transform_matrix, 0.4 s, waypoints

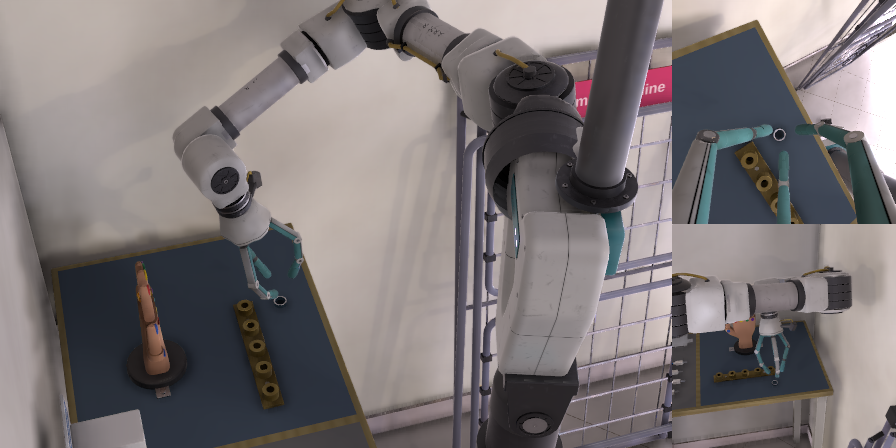R 390 -354 57, -28 -14 -95, -76 63 13, 39, tips 0 -26 199, 22 12 199, -23 13 199. Base. Camera 202 904 1357, 5 -73 -68, -100 -7 0
matrix: -0.583 -0.764 -0.276 0.390 -0.762 0.632 -0.143 -0.354 0.284 0.127 -0.950 0.057; gripper: 0.039; thumb: 0.000 -0.026 0.199; index: 0.022 0.012 0.199; middle: -0.023 0.013 0.199
base: 0.000 0.000 0.000

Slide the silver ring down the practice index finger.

matrix: -0.485 -0.822 -0.299 0.379 -0.824 0.544 -0.160 -0.353 0.294 0.168 -0.941 0.017; gripper: 0.038; index: 0.023 0.013 0.199; middle: -0.022 0.012 0.199
